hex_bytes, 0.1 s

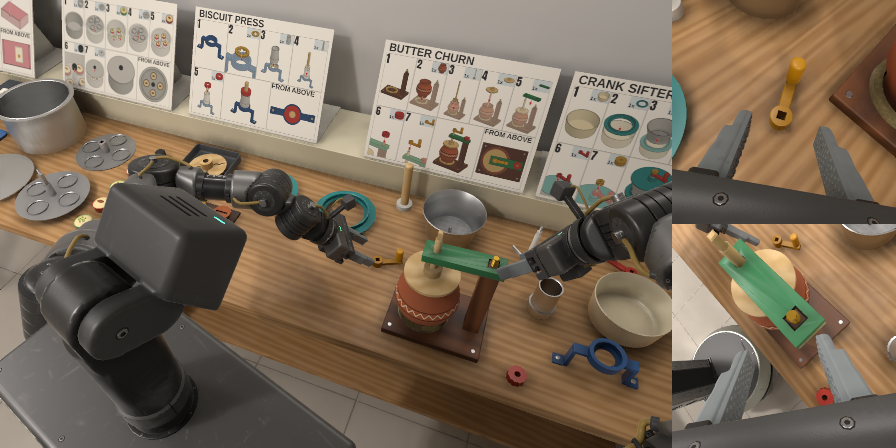R 300 650 494, -43 84 34, 79 16 60, 56. L 57 869 707, 70 70 14, 19 1 -98, 56. Camera 931, -1 74 67, 100 1 0

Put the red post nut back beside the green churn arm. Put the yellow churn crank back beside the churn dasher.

7188438CA7677739677DB8008008008008008007E6
